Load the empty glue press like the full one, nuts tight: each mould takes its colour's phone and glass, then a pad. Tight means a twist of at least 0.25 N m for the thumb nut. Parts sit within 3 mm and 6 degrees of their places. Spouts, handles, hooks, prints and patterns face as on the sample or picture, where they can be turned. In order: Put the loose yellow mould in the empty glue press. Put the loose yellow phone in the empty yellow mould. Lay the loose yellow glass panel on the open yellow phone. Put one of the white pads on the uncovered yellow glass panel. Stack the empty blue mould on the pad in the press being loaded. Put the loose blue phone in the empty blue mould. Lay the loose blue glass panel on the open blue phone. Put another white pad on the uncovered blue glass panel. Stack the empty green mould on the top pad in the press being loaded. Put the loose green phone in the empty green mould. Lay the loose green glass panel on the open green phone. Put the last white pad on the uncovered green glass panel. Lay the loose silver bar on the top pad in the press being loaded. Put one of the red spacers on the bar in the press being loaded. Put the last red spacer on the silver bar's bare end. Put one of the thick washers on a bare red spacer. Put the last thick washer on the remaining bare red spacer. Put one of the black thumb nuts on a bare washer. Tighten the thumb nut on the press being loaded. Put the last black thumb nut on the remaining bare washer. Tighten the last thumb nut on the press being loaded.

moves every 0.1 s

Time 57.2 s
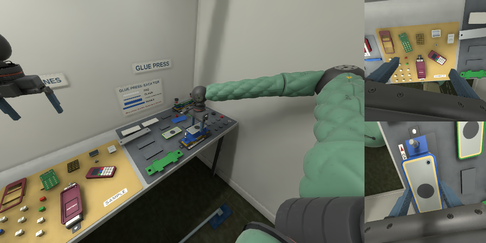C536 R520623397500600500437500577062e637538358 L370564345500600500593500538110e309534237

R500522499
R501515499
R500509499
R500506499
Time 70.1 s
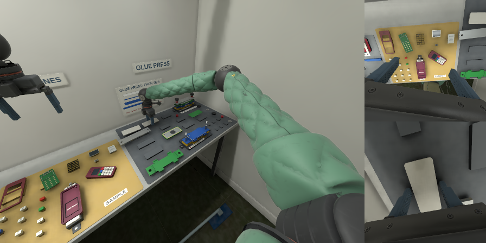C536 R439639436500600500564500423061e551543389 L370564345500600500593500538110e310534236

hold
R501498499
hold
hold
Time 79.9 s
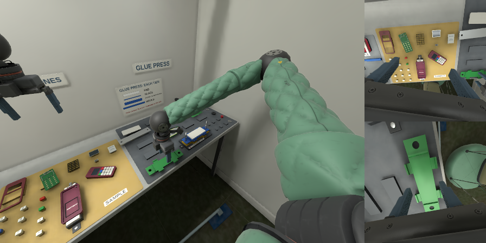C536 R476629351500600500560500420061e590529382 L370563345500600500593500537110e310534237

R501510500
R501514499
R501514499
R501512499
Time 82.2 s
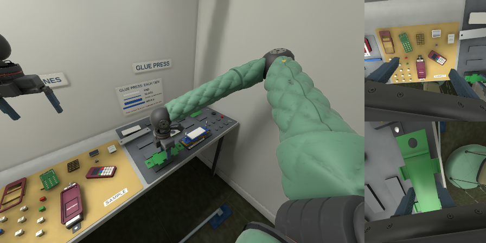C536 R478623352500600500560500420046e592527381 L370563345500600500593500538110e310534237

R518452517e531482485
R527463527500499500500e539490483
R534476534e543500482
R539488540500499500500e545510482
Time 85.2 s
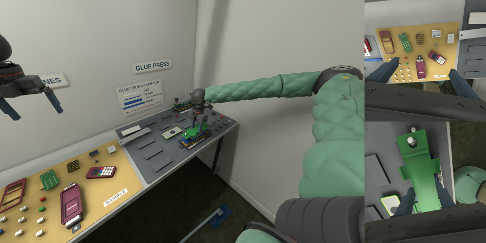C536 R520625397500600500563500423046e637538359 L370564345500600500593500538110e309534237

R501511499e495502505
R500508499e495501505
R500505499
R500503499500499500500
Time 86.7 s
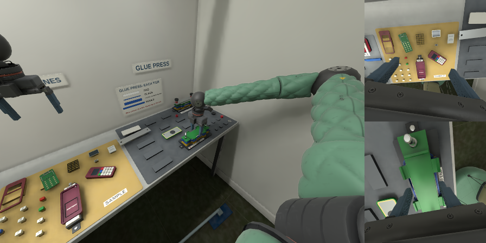C536 R520627397500600500564500423059e636539359 L370564345500600500593500538110e309534237

R486478502
R472481506500500500517
R458489510e456486528
R452500511e449489531
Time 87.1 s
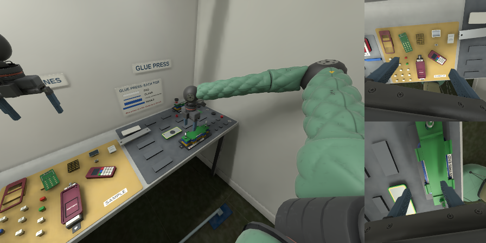C536 R507622400500600500564500423075e627535365 L370564345500600500593500537110e309534237

R449508511e444495532
R450511511e446499529
R455513510
R461513509
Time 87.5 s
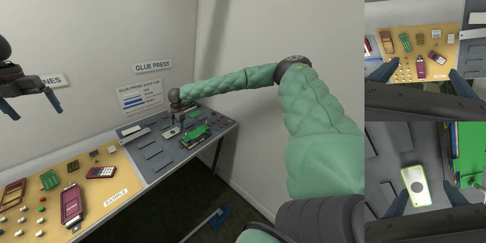C536 R488627405501600499564499423076e607533376 L370564345500600500593500538110e310534237

R473511506
R484507503
R494503501
hold
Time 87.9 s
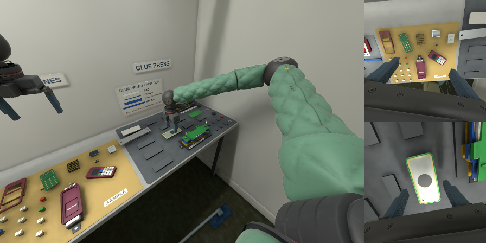C536 R481630406500600500564500423076e599535380 L370564345500600500593500538110e310534237

hold
hold
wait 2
R502499500
hold
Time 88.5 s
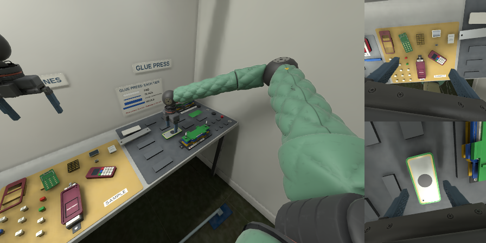C536 R481630407500600500564500423076e599535380 L370564345500600500593500538110e310534237

hold
R502498499
hold
hold
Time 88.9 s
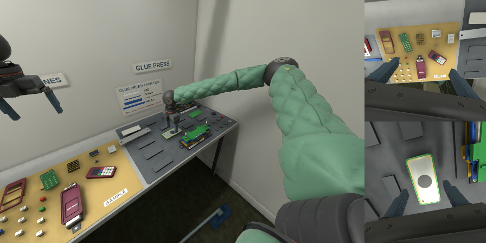C536 R482630407500600500564500423076e599535380 L370564345500600500593500537110e310534237

R501504500
R501509500
R501513499e493507504
R500513499e492506504
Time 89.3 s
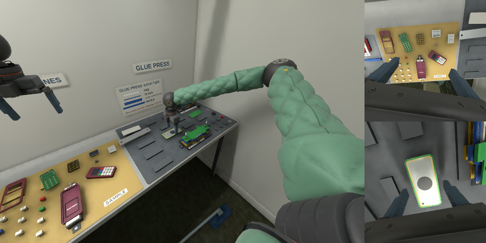C536 R482634407500600500564500423076e599536380 L370564345500600500593500538110e310534237

R500510499
R501508499
R501505500
R501503500
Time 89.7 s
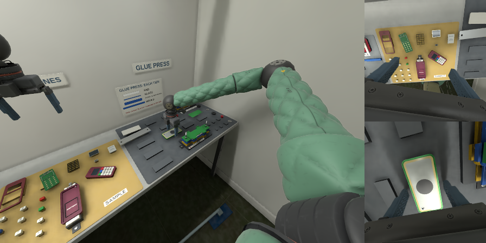C536 R482637407500600500564500423076e598537381 L370563345500600500593500538110e310534237

R501501499
R501501499
R501500499500500500479
hold
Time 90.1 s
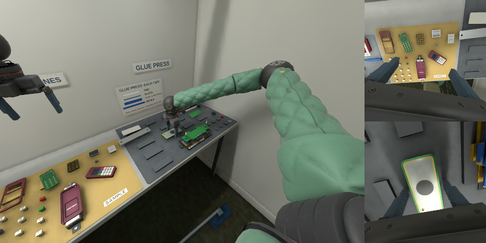C536 R482638407500600500564500423076e597538381 L370563345500600500593500538110e310534237

hold
hold
hold
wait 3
R501490499
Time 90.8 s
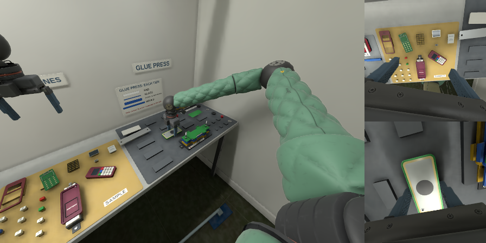C536 R482638407500600500564500423062e597538381 L370563345500600500593500538110e310534237

R503480499
R512468497e512489494
R523460494e522486489
R536459491e535488483
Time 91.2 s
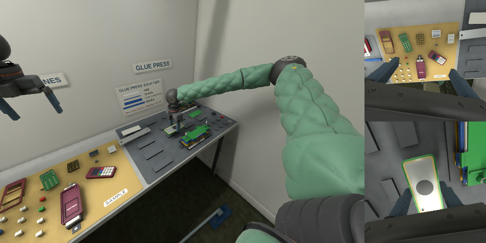C536 R488625405500600500564500423062e604533377 L370564345500600500593500538110e310534236

R545463489e542492479
R549470488e543497477
R550476487e544501475
R550484487e543506474
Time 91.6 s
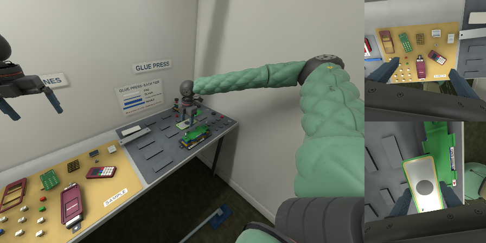C536 R508614400500600500564500423062e624531366 L370564345500600500593500537110e309534237

R546492488500500500500e537509476
R534498491
R522501494
R510501497
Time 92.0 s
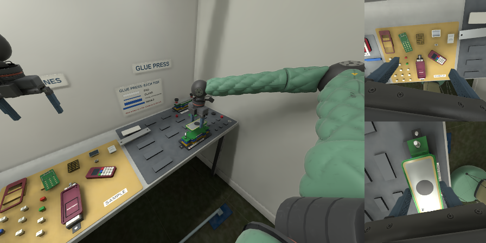C536 R520614397500600500564500423062e637535357 L370564345500600500593500537110e309534237

hold
hold
hold
hold
hold
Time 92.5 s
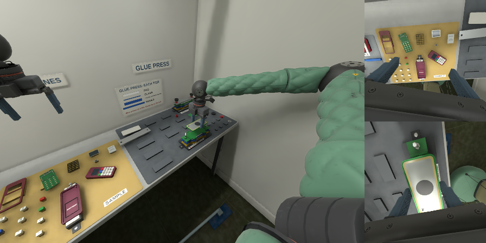C536 R520614397500600500564500423062e638535357 L370564345500600500593500538110e309534237

R500498498
R499498498
hold
hold
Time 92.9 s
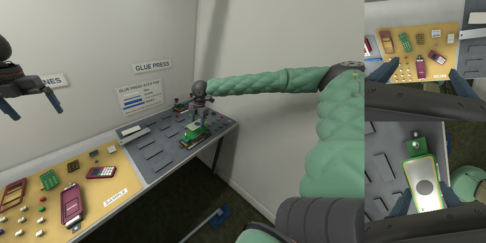C536 R520614397500600500564500423062e638535357 L370564345500600500593500538110e309534237

hold
R501503499
R501509499
R500518499
R500522499
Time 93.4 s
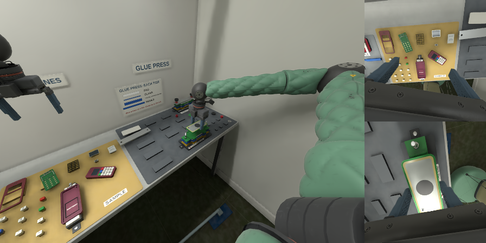C536 R520618397500600500564500423062e638536357 L370564345500600500593500538110e309534237

R500521499
R500516499e492503507
R500511499
R500507499
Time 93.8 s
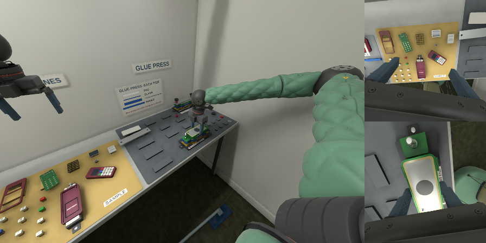C536 R520626397500600500564500423062e637538359 L370564345500600500593500537110e309534237

R500504499
R500502499
R500501499
R500501499500500500512
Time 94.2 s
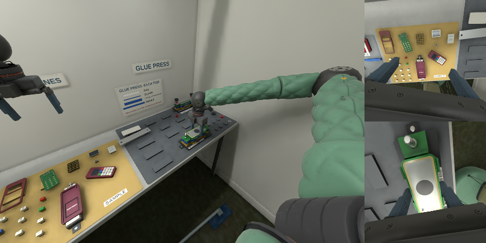C536 R520628397500600500564500423062e636539359 L370564345500600500593500538110e309534237

hold
hold
hold
hold
hold
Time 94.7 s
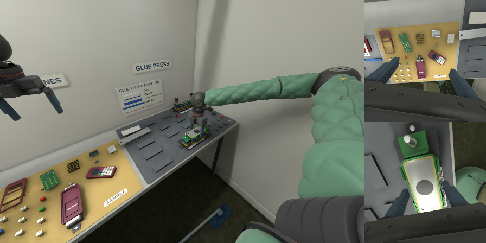C536 R520628397500600500564500423074e636539359 L370564345500600500593500538110e309534237

R500491499
R501483501
R502477513
R502477527500500500496e492492505
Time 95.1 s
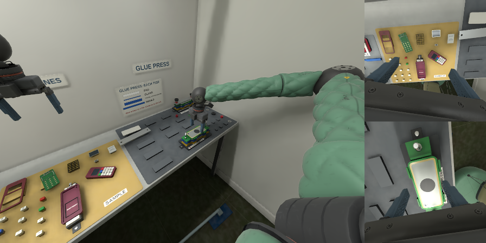C536 R521622401500600500564500423074e637538359 L370564345500600500593500537110e309534237

R502483540500499500500e485492510
R503493547e482496513
R504501551e480500515
R505504552e478502516
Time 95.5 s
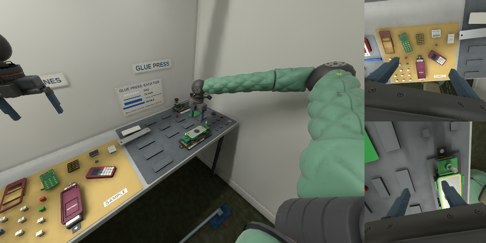C536 R522620421500600499564500423070e632536362 L370564345500600500593500538110e309534237

R504506550501499500500e475503518
R504509549e473504519
R504512550501499500500
R504512550
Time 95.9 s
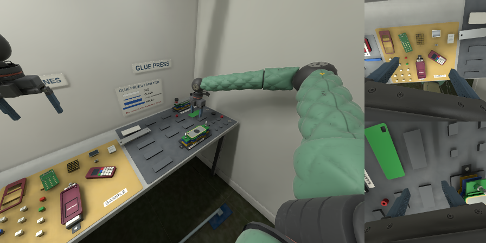C536 R524624442500600500565500424070e624537367 L370564345500600500593500538110e309534237

R503513550
R503513550501499500500e465509521
R504512545
R503509540
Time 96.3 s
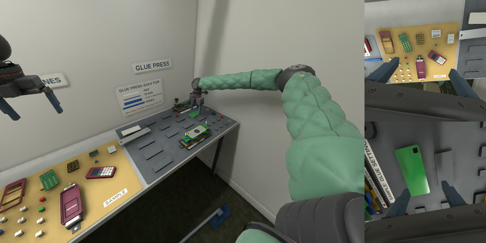C536 R525630462500600499566500425070e614540374 L370564345500600500593500538110e309534236

R502506528
R501503516
R501500507
hold
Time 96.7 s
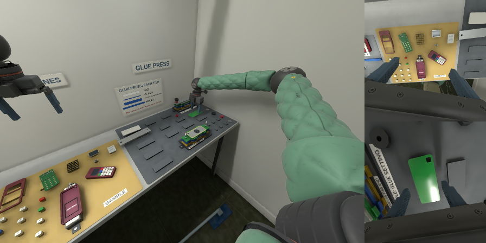C536 R526632469500600500566500425070e609543377 L370564345500600500593500538110e309534236

hold
hold
R500504499
R500508499
R500511499
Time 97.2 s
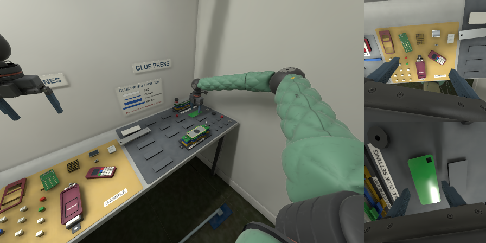C536 R526634469500600500566500425070e608544377 L370564345500600500593500538110e309534236

R500510499
R500508499e487506507
R501506499
R500503499
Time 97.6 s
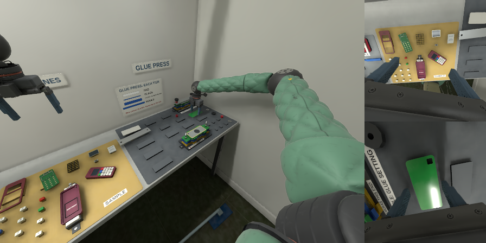C536 R526638469500600500566500425070e607545377 L370564345500600500593500538110e309534236

R500502499
R500501499
hold
hold
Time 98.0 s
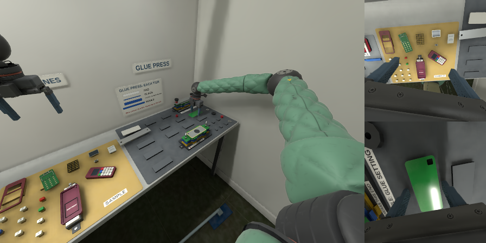C536 R526639469500600500566500425070e607546378 L370564345500600500593500538110e309534236

R500499499500500500482
hold
hold
hold
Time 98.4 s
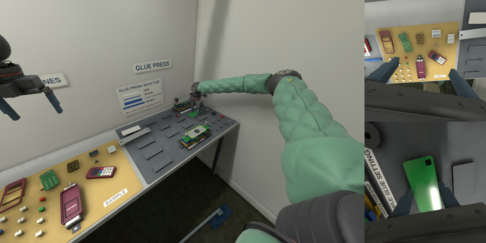C536 R526639469500600500566500425055e607546378 L370564345500600500593500538110e309534236

hold
hold
R501490498
R501479497500499500500
R500466494500494500500
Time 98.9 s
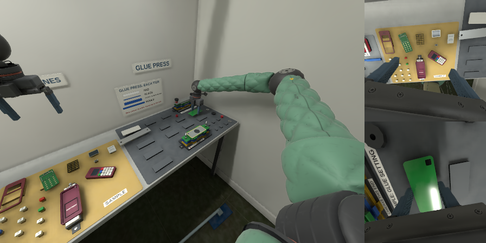C536 R526634468500600500567500426055e608545377 L370564345500600500593500537110e309534236

R499458488500486500500e502486497
R498461477500472500500e507487495
R498471467500460500500e512492493
R498479461499454500500e514496492
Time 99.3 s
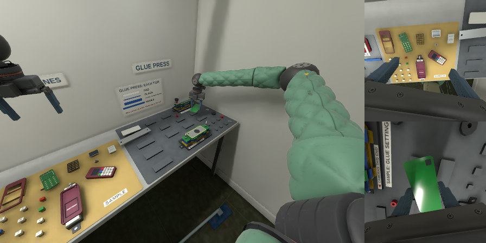C536 R525621458500600501592501462055e615539373 L370564345500600500593500538110e309534236

R497481461499454500500e512497493
R497483461500454500500e512498493
R497484462500454500500
R498485461500453500500
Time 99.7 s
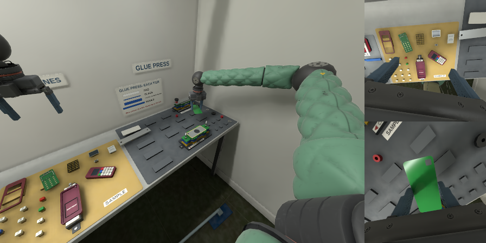C536 R524614443500600501596500527055e623537368 L370564345500600500593500537110e309534237

R498486461499453500500e510502494
R497490461499453500500e509500494
R497493461500453499500e508502495
R497496461500453499500e508502495
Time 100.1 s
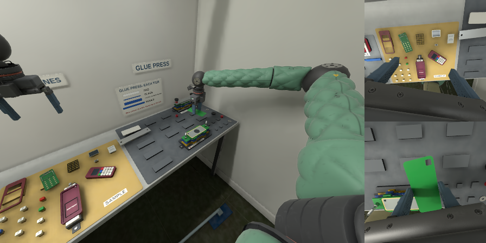C536 R522611427500600501558499581055e630537363 L370564345500600500593500538110e309534237

R498496462500454500500e506503496
R497497462499453500500e506502496
R497497462499453500500e507504496
R498497462500454500500e504503497
